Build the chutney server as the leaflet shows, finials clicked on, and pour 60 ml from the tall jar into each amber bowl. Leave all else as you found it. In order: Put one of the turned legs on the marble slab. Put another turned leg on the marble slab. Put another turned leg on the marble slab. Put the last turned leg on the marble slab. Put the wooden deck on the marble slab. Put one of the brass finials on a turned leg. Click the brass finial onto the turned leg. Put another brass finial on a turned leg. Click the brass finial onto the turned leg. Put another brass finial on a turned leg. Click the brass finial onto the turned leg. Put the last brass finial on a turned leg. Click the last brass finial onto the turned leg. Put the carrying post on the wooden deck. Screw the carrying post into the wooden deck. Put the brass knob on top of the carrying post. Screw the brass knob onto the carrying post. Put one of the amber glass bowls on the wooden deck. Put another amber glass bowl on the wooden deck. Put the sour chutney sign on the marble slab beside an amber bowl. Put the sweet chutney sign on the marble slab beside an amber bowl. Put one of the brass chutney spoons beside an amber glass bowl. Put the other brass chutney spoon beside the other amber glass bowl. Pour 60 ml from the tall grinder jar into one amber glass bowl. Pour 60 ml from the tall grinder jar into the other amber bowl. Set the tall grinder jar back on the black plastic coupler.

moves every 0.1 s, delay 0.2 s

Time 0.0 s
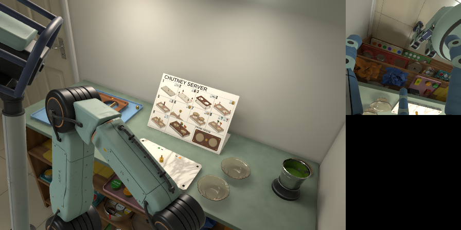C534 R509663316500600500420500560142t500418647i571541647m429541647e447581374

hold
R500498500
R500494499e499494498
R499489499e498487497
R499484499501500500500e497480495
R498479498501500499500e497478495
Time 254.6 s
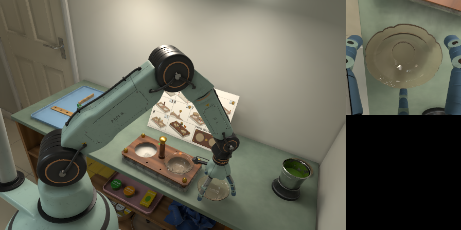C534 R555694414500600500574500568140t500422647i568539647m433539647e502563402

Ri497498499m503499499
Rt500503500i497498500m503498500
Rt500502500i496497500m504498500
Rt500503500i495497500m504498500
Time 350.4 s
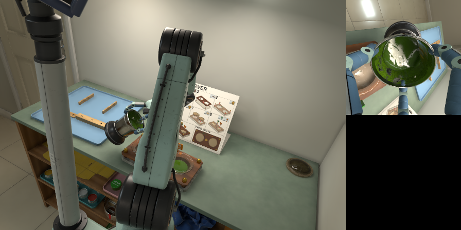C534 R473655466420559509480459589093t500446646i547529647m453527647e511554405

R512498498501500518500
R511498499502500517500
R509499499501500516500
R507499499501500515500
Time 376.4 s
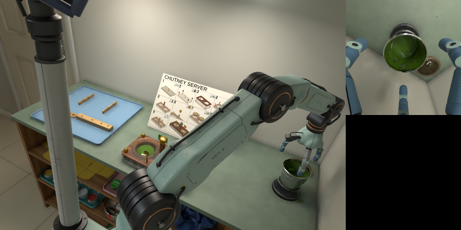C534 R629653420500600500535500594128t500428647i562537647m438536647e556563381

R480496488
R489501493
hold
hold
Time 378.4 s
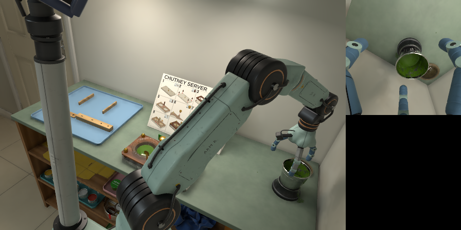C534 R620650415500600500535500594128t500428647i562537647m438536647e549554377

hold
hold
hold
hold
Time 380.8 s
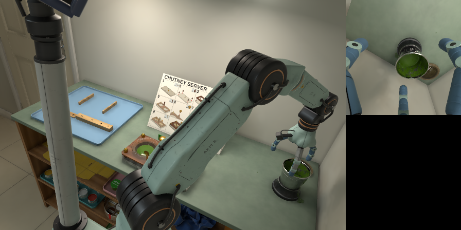C534 R620650415500600500535500594128t500428647i562537647m438536647e549554377

hold
hold
hold
hold
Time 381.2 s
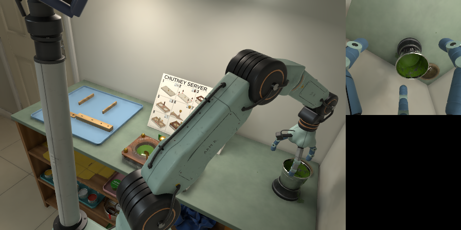C534 R620650415500600500535500594128t500428647i562537647m438536647e549554377

hold
hold
hold
hold
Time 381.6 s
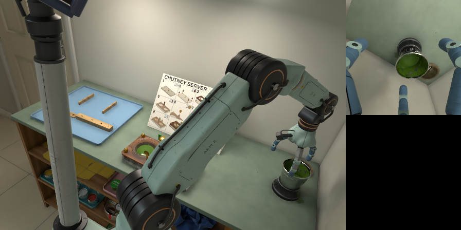C534 R620650415500600500535500594128t500428647i562537647m438536647e549554377

hold
hold
hold
hold
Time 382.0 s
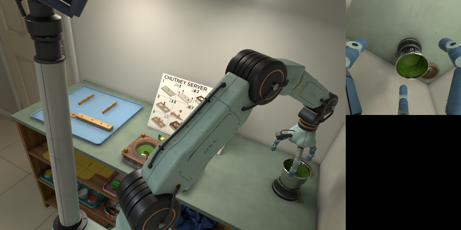C534 R620650415500600500535500594128t500428647i562537647m438536647e549554377

hold
hold
hold
hold
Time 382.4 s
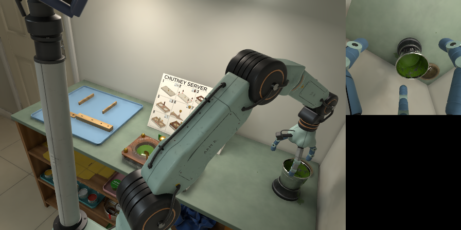C534 R620650415500600500535500594128t500428647i562537647m438536647e549554377

hold
hold
hold
hold
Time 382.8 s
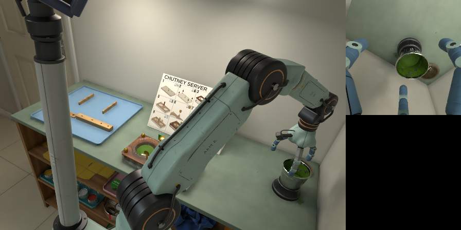C534 R620650415500600500535500594128t500428647i562537647m438536647e549554377

hold
hold
hold
hold
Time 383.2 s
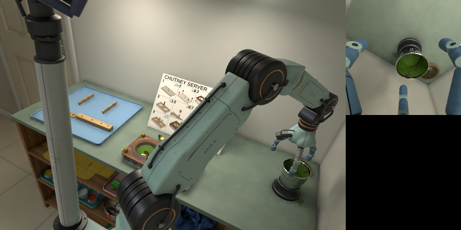C534 R620650415500600500535500594128t500428647i562537647m438536647e549554377

hold
hold
hold
hold
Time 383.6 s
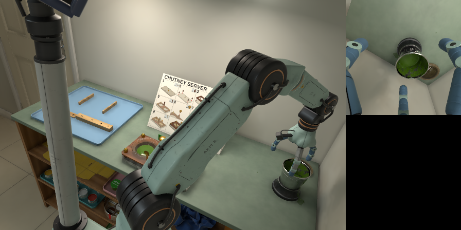C534 R620650415500600500535500594128t500428647i562537647m438536647e549554377

hold
hold
hold
hold
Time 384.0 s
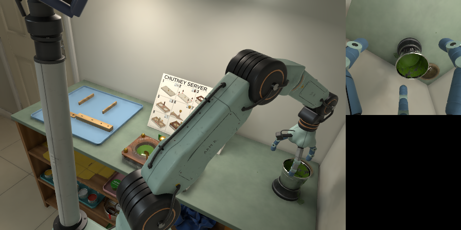C534 R620650415500600500535500594128t500428647i562537647m438536647e549554377

hold
hold
hold
hold
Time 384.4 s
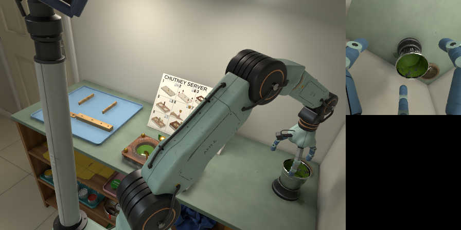C534 R620650415500600500535500594128t500428647i562537647m438536647e549554377

hold
hold
hold
hold
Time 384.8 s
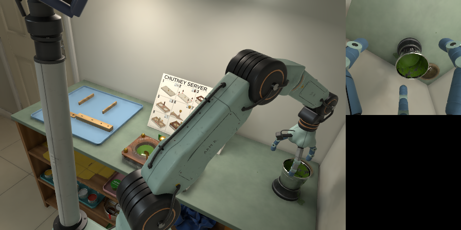C534 R620650415500600500535500594128t500428647i562537647m438536647e549554377

done
